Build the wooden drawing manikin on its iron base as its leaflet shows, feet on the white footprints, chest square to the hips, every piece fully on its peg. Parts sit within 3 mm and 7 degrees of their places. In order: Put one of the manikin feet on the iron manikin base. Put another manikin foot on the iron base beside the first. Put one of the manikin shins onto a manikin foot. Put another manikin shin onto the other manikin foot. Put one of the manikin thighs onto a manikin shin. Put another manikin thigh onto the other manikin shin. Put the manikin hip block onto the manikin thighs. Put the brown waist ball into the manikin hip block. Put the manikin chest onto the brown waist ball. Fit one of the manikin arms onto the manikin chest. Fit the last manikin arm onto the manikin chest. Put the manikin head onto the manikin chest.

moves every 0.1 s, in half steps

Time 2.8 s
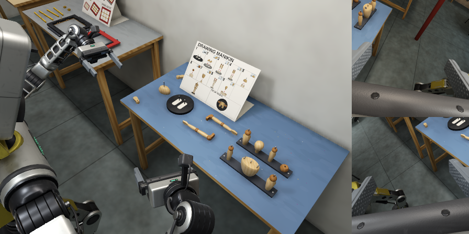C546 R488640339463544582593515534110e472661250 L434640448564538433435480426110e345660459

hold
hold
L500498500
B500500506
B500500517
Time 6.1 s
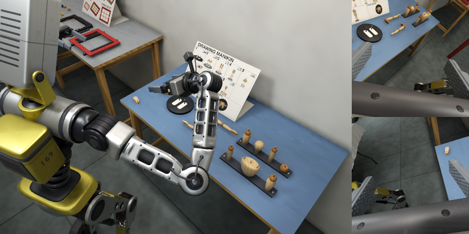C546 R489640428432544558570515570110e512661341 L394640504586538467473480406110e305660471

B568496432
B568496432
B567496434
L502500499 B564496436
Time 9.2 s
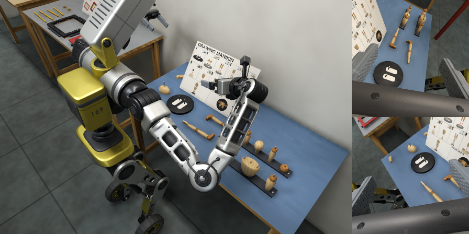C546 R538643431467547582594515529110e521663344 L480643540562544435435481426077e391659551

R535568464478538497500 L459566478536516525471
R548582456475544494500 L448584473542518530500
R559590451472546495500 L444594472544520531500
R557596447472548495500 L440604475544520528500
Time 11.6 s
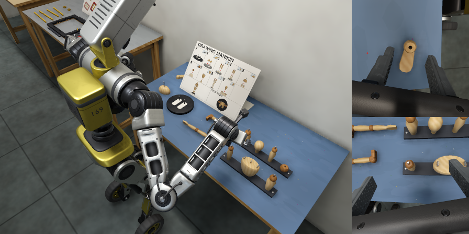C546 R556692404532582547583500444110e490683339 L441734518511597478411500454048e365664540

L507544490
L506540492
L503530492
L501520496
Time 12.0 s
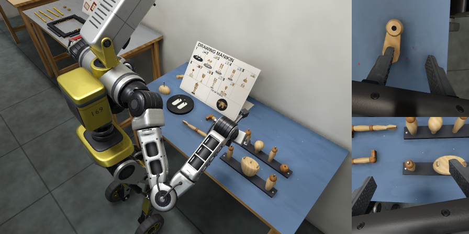C546 R556692404532582547583500444110e490683339 L442743516511597479412500453048e367669539

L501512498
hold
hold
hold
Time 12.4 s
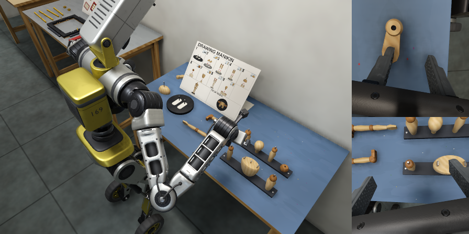C546 R556692404532582547583500444110e490683339 L442743516512597480412501453047e367669539

L497492500
L494472505496502502500
L494450513
L490444515
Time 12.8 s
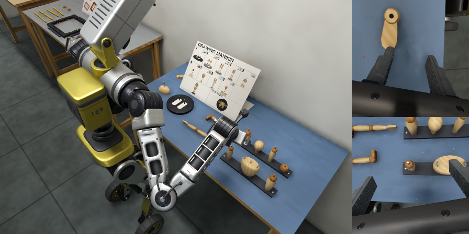C546 R556692404532582547583500444110e490683339 L440735517511597478411500453048e366665540

L490454510500502500500
L495470507
L498484503
hold
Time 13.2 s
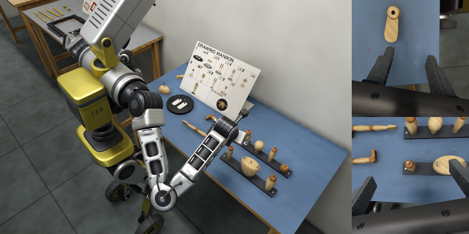C546 R557692404532582547583500444110e490683339 L439730519511597479411500454048e364660541

hold
hold
L520498497499498502500
L541494494500496500500
L556494486500494500500
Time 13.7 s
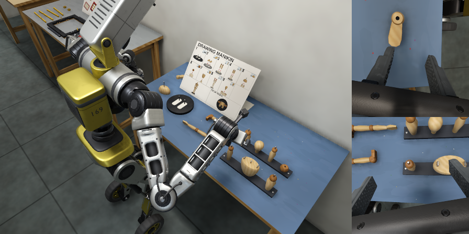C546 R556692404532582547583500444110e490683339 L444729518511597478412500453048e367664541

L561496477500494500500
L546498476500496500500
L527500482
L512500489500498500500
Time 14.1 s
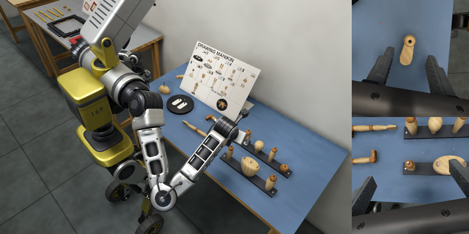C546 R557692404532582547583500444110e490683339 L453729513512597478413499450048e376673541

hold
L500500500
hold
hold
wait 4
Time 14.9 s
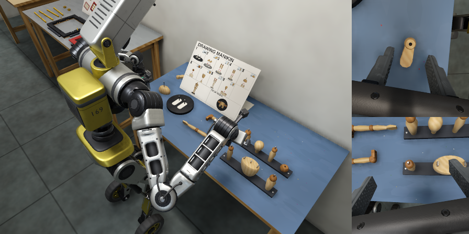C546 R556692404532582547583500444110e490683339 L454729513512597479414499450048e377674541

L501516496
L502532494
L504542491500502500500
L505544489
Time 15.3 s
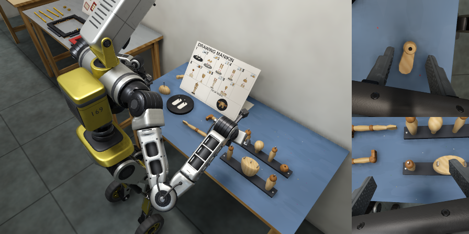C546 R556692404532582547583500444110e490683339 L454736512512597478413499450048e378677540

L505544489
L504540491
L503530492
L502520497
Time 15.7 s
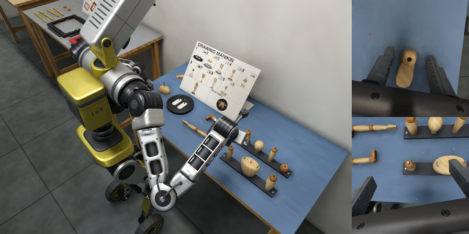C546 R556692404532582547583500444110e490683339 L455743510512597478413499450048e379681538

L501510498
hold
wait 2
L502500501
L503500502501500498460
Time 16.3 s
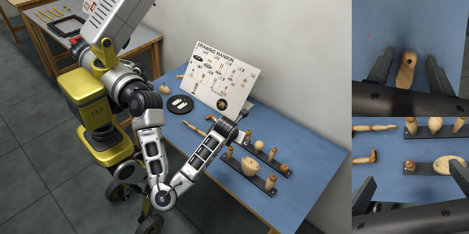C546 R556692404532582547583500444110e490683339 L455744510512597479413499450048e379681537

L502500501501500498460
L500500500500500500460
hold
L500498500
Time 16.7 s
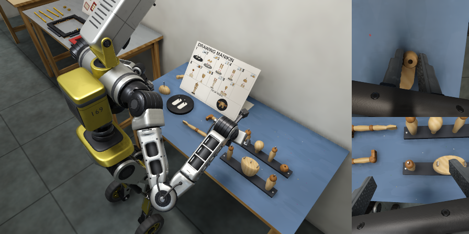C546 R556692404532582547583500444110e490683339 L456744510512597479413500450022e379681537

L500484500
L504464501500498500500
L517442504500488500500
L532428510500476500500
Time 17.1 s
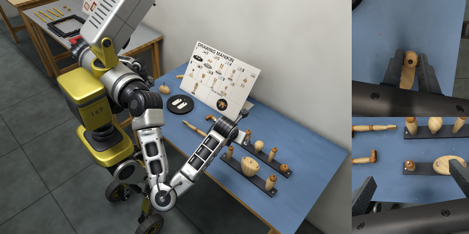C546 R556692404532582547583500444110e490683339 L458735511514597480417500445022e380679539

L553428518500460500500
L570436522499448502500
L572446519499442502500
L566452515500440500500
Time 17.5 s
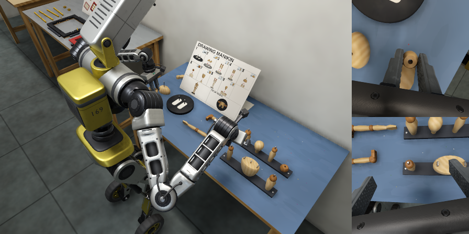C546 R557692404532582547583500444110e490683339 L472721515519597486444499417022e391682540

L554458506501438498500
L547466503501438498500
L540476499500440500500
L538486498500440500500
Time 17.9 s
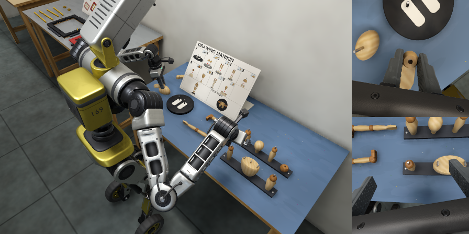C546 R556692404532582547583500444110e490683339 L482715515524597496486499401022e403685539

L537496497500438500500
L534504497500438500500e542504493
L536512498500440500500e542490503
L539518500501440498500e544482507
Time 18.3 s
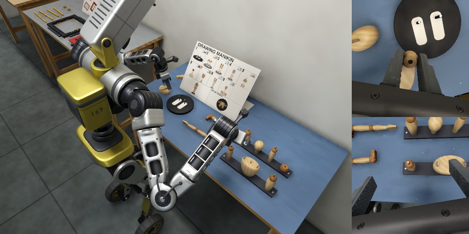C546 R556692404532582547583500444110e490683339 L490716515523597507532500405022e413686537

L544526504501440498500e546486501
L544530507498444499500e547488496
L545536505498456499500e544496487
L545540505500468500500
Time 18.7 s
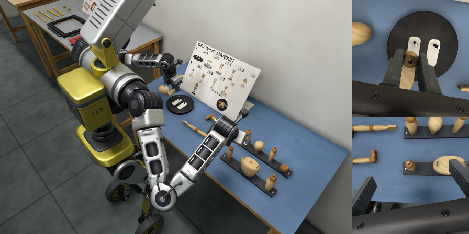C546 R557692404532582547583500444110e490683339 L500724516519597515565500424022e423684536

L534534504500482500500
L520522502
hold
L503502500
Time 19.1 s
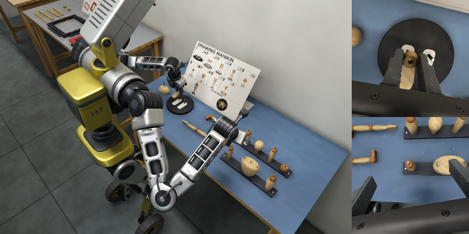C546 R556692404532582547583500444110e490683339 L504728516518597516568500427022e427685532

hold
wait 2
L500504500
L499508502500502500500
L499510502500504500500
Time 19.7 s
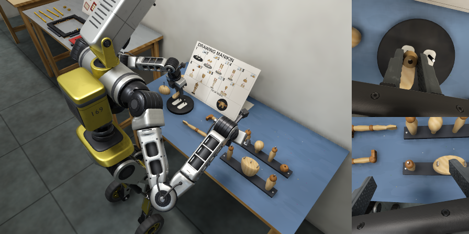C546 R556692404532582547583500444110e490683339 L504729517518597516568500426022e427685532

L499510502500504500500
L500510500499504502500
L500508500499504502500
L500508500
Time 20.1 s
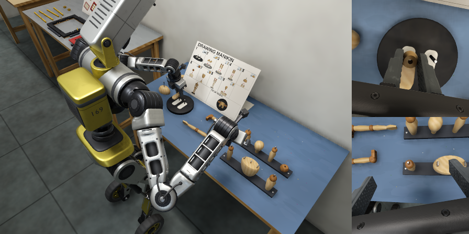C546 R556692404532582547583500444110e490683339 L504731517518597515566500424022e426685532

L500510500
L500512500
L500510500
L500510500
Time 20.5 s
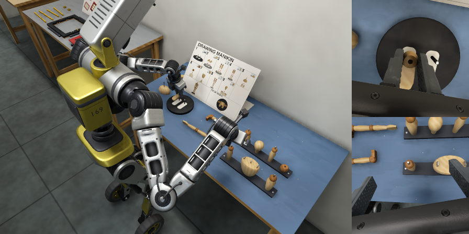C546 R556692404532582547583500444110e490683339 L504732517518597515566500424022e426686532

L500514500
L500500500
hold
hold
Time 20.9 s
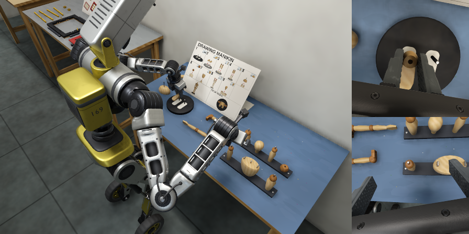C546 R556692404532582547583500444110e490683339 L504733516518597515565500424022e426686532

hold
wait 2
L500492500
L500484500
L500484500
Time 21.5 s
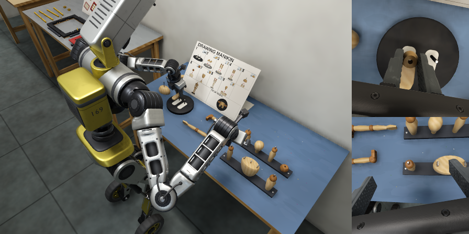C546 R556692404532582547583500444110e490683339 L504731516518597515566500424022e426686532

L502488501
hold
hold
hold
hold
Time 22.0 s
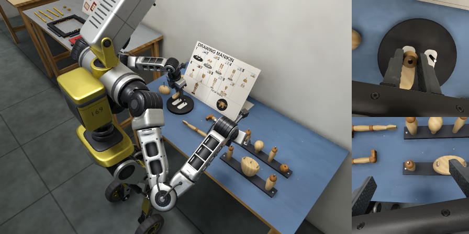C546 R556692404532582547583500444110e490683339 L504729517518597515566500424022e426685533

L500504500
L501506498500502500500
L500506497
L498508499
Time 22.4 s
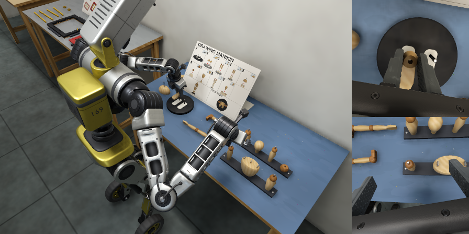C546 R556692404532582547583500444110e490683339 L504730516518597515565500424022e426685533

L500510500
L502510501
L500510500
L499510502
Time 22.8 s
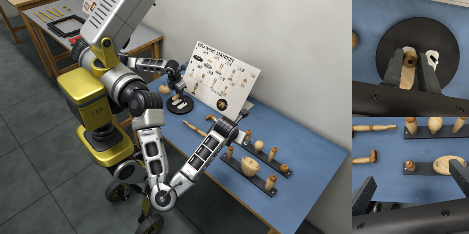C546 R556692404532582547583500444110e490683339 L504732516518597515565500424022e426686532

L500512500
L500500500
hold
hold
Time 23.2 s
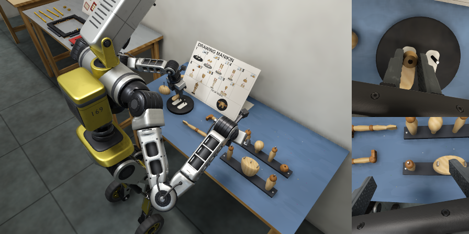C546 R556692404532582547583500444110e490683339 L504733516518597515565500424022e426686532

hold
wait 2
L502492501
L502484501
L500484500
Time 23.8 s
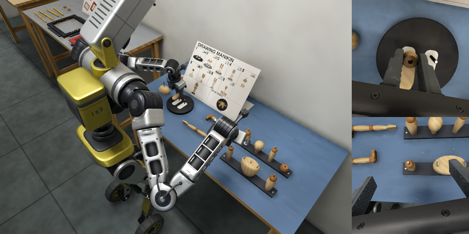C546 R556692404532582547583500444110e490683339 L504731517518597515565499424022e426685533

L500488500
L502494501
hold
hold
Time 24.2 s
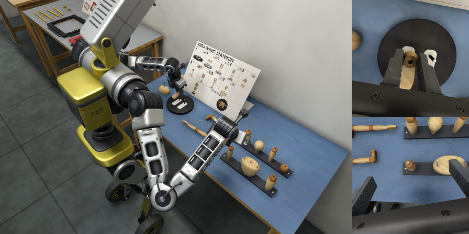C546 R556692404532582547583500444110e490683339 L504729517518597515565500424022e427685533

hold
L498502499
L498504499
L498506499
L500506500502500501500
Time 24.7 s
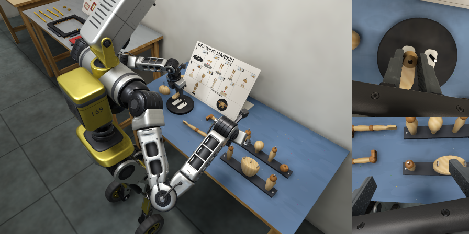C546 R556692404532582547583500444110e490683339 L504730517518597515565500424022e426685533

L500508500
L500510500
L500510500
L500510500
